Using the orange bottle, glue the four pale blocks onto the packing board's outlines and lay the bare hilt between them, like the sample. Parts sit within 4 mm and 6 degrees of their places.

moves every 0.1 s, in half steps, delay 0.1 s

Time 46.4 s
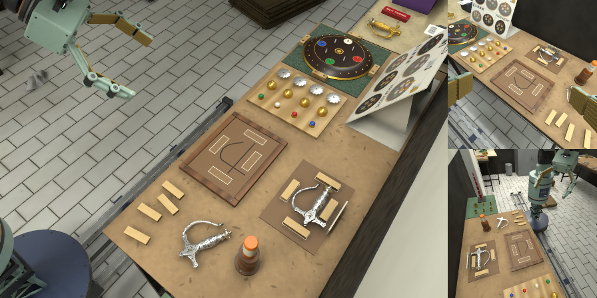C555 R452636406576564496491504400176e352474376

hold
B496500500
B486500500
B471500500
B457500500
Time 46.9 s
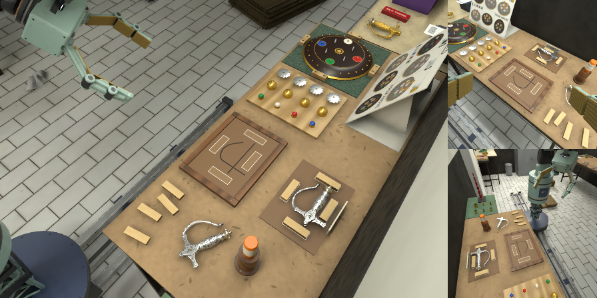C555 R450636403576565495490504401176e351474375

B448500501
B442500501
B442500501
B445500500
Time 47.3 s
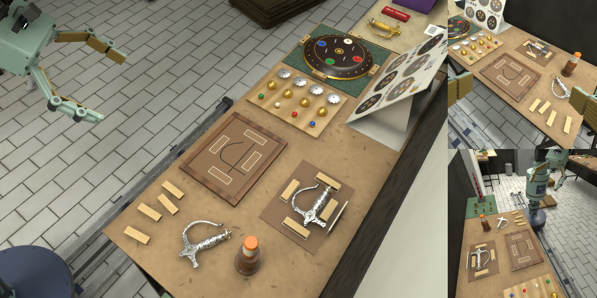C555 R434636383576564495491504400176e335474354

B452500500
B463500500
B477500500
hold
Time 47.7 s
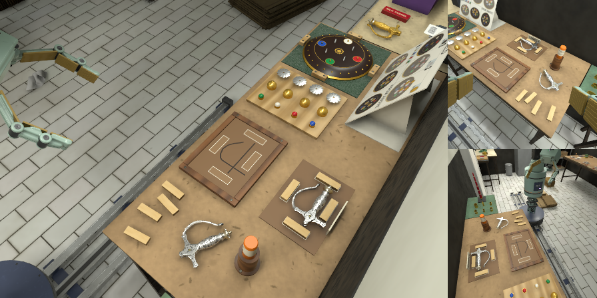C555 R424636371577564496491504400176e326474342

hold
hold
hold
hold
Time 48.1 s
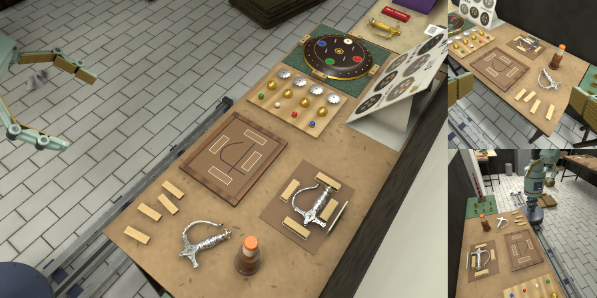C555 R424636371576564496491504400176e325474341

hold
R499504496502502502460
R500510490503506505460
R500520480505512507460
R497532473508516512460
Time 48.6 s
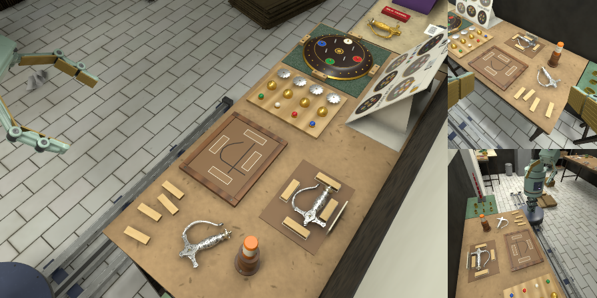C555 R424637369575566494488505401166e325474341

R492542464513524517460
R491548460517528519460
R489550461517532519460
R488548467517532519460
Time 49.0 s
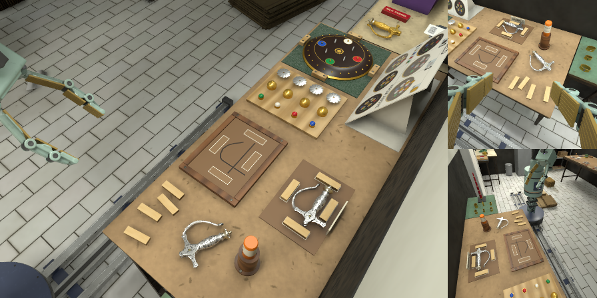C555 R422646362566575489470513405109e330475340

R487546473519532520460
R488546476521532520463
R489544480521532518500
R490540486521530516500
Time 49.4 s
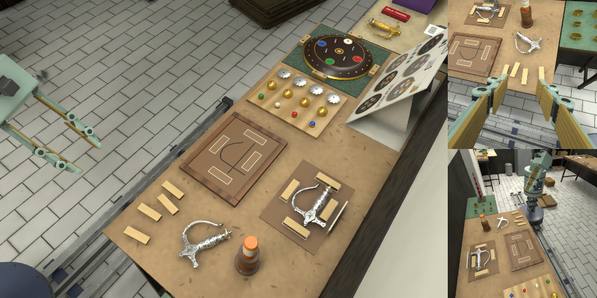C555 R420657356551585487444521420050e337477339

R492536490524530514500
R495536493524532514500
R496534497524532514500
R500532502524530514500
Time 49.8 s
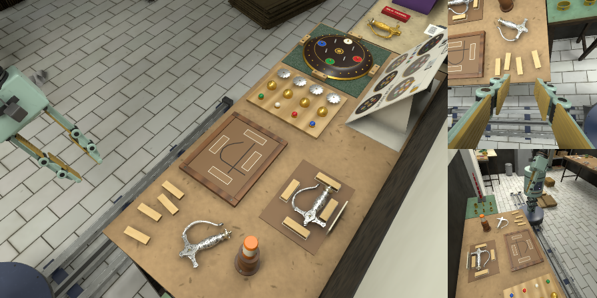C555 R418664354541591490427526437050e342479337

R505526505525530511500
R509526508526532511500
R513526508527532509500
R519522509527532509500
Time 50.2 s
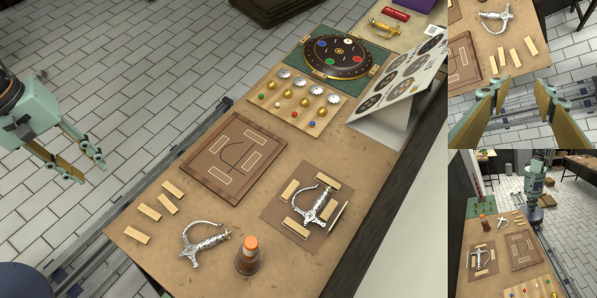C555 R420670355532595498413529460050e349481335

R523518510525532507500
R526516511526532505500
R531514508526530505500
R539510507528532503500
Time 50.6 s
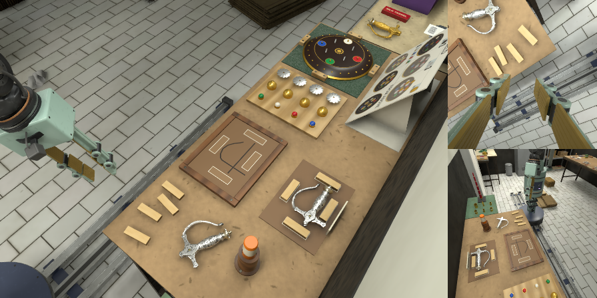C555 R424674358528596508405529488050e356484332

R544508506528532503500
R550508505526532501500
R555504502525532498500
R558502496525532498500
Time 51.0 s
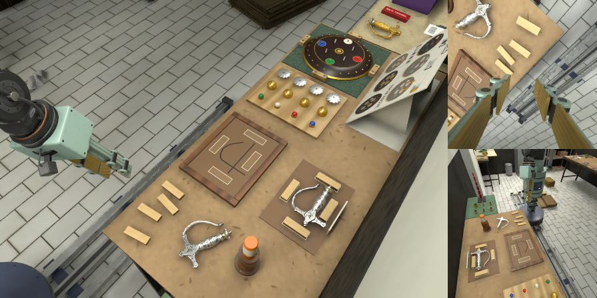C555 R434677359530593519405527516050e364488328

R563502491525534498500
R567502488525534496500
R568502482525534494500
R571500476523534494500
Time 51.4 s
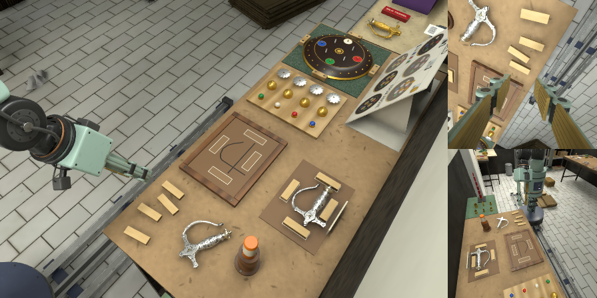C555 R446678357536589527412522543050e372492323

R575498469524534492500
R575500465522536492500
R577502455520536489500
R578500451520536489500
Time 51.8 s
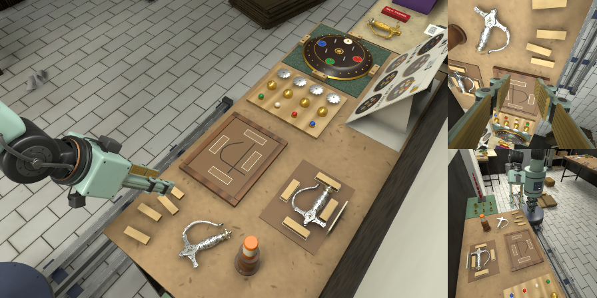C555 R464678349548582531430515569050e382498316

R577500443520536489500
R577498435518536489500
R574500426517536487500
R573500420515538486500
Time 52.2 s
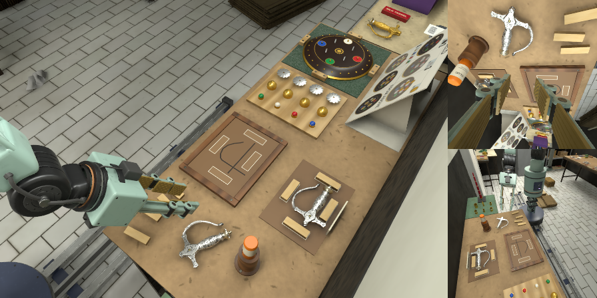C555 R478678338559575529447509585050e387502310

R571500413515538486500
R565500410513536486500
R554500416511532486500
R541502432506526487500
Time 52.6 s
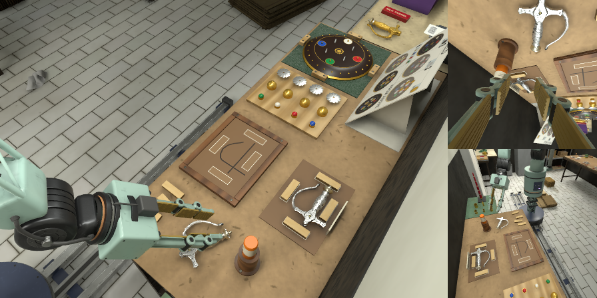C555 R493678320571567521471502596050e394508302

R527500452504520491500
R516500470501514494500
R504500487
hold
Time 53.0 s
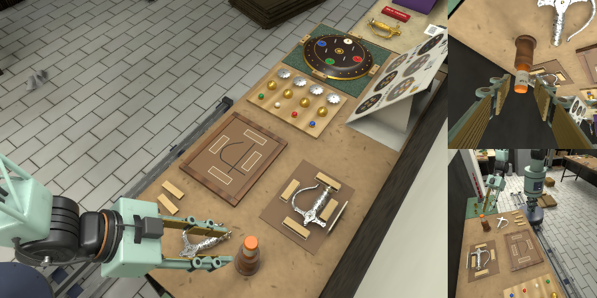C555 R498678311577563514482499598050e398512298

hold
hold
R500500500
hold
R508504501
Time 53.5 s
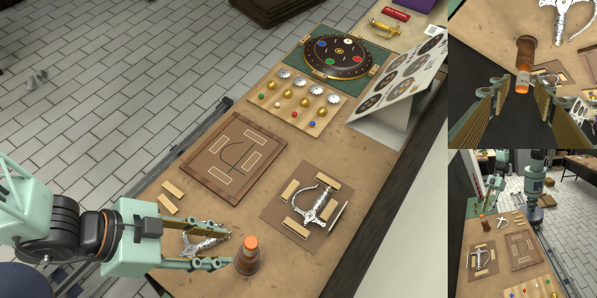C555 R498678311577563513483500599050e398512299

R519512506
R537524509
R557534512
R563538511
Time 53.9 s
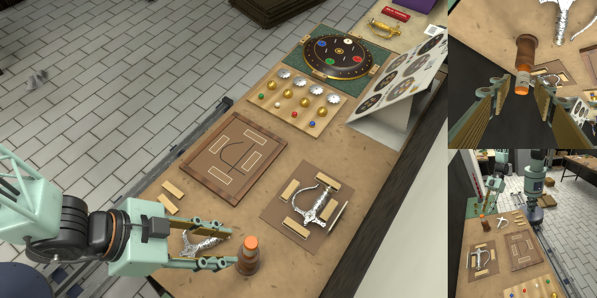C555 R502681312577563513483500599050e401515300

R557534510
R545526510
R539520509
R527514507500500500479
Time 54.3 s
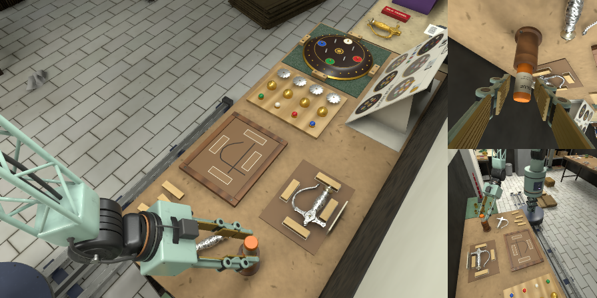C555 R514688314577563513483500598050e408523301

R514504502
hold
hold
hold
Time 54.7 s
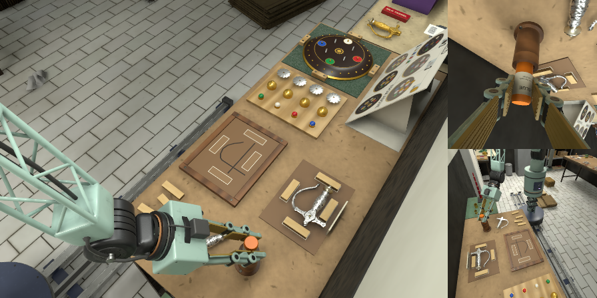C555 R517689315576563513483500598032e410526302

hold
R500500500500500500497
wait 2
R500486500
R500468500
R500446500
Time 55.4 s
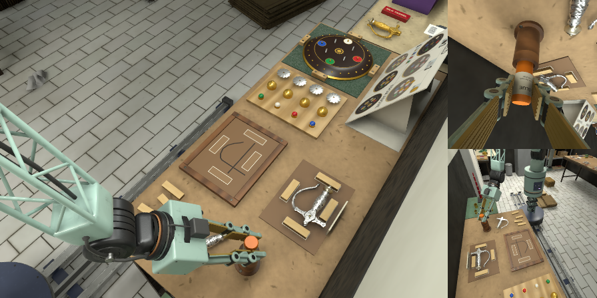C555 R517688315577563513483500599031e409525302

R500434500
R500422500
R499416506
R501424531
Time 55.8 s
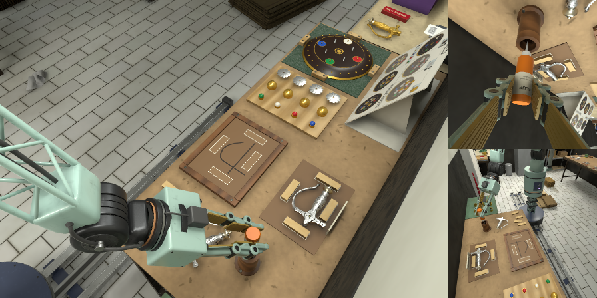C555 R517673315577563513483500599031e402516302

R501444561
R504474590
R503496604500500498500
R505510609
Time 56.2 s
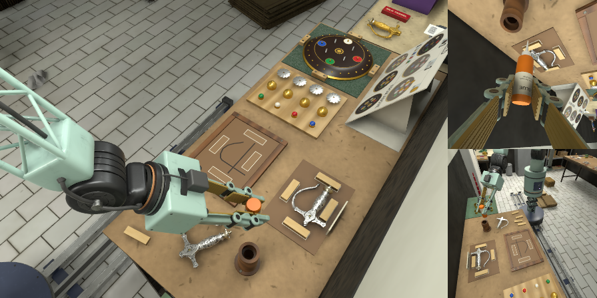C555 R518664329576563514483500598031e394508309

R503512608
R501510608
R501512606
R502520604
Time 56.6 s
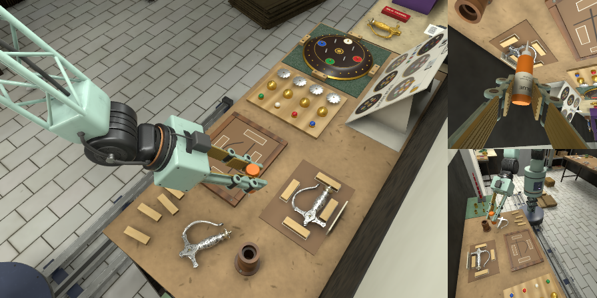C555 R518666351577563513483500599031e394511324

R502532602
R503546596
R502558590
R502562582
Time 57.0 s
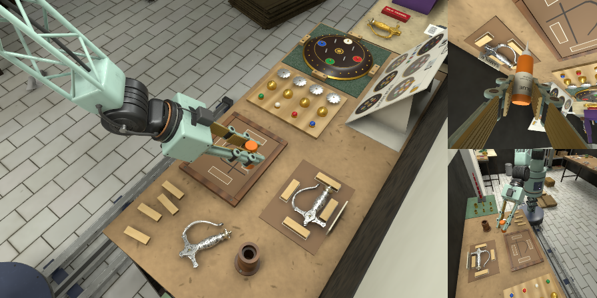C555 R519674372577563513483500599031e396518338

R499558571
R501544553
R502530535
R499514516
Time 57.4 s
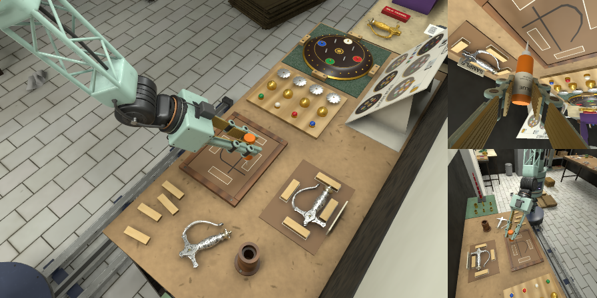C555 R519685385577563513483500599031e401528350

hold
hold
hold
R500510500
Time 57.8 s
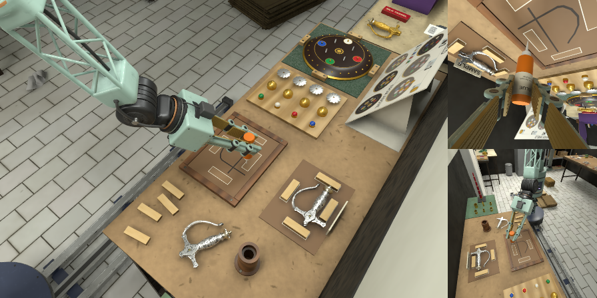C555 R519686386577562514483500598031e401530352

R500520502
R504526509
R511524516
R516514521
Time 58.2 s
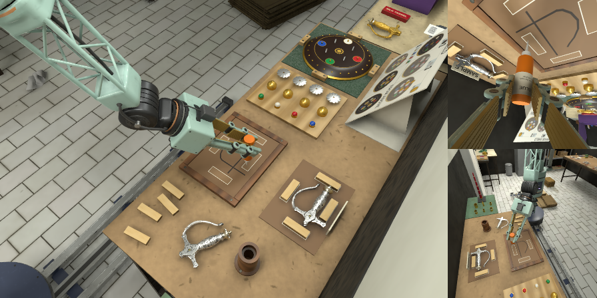C555 R519690388577563514483500598031e403532353

R518504524
R518496526500500498500
R518500526
R520500526
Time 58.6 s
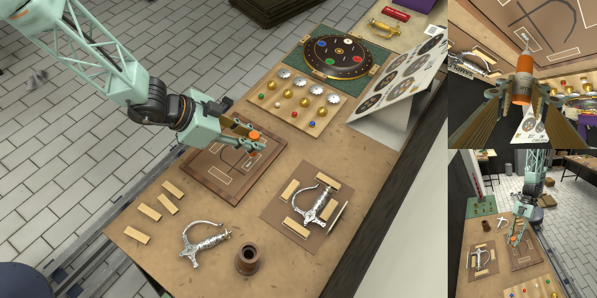C555 R523691393577562514483500599031e404536355

R520498526
R520490526
R519480528
R525478539
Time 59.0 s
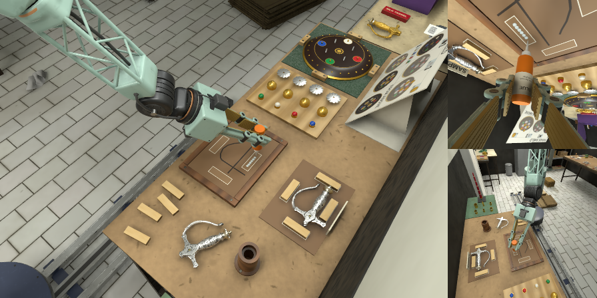C555 R528689399577562514483500599031e404538359

R531488552
R526500558
R512508555
R497514540
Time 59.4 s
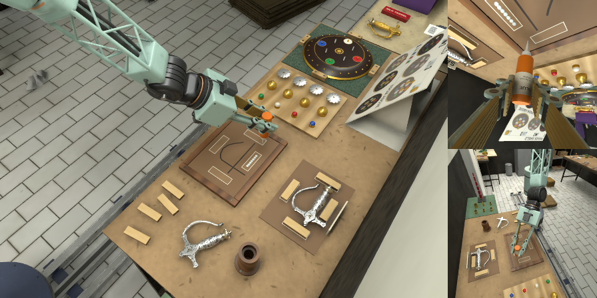C555 R533688408577563513483500599031e404541362

R487520526
R480512519
R476504518
R474500518
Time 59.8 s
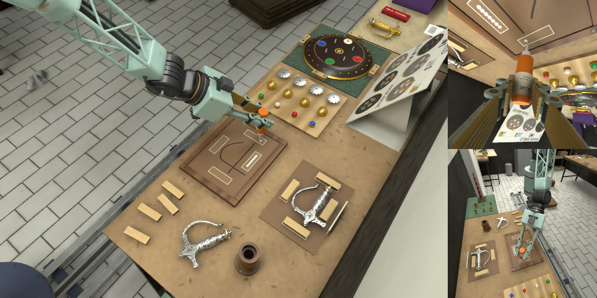C555 R530691414577562514483500599031e403544367

R474500520
R474500522
R474496522
R474490520
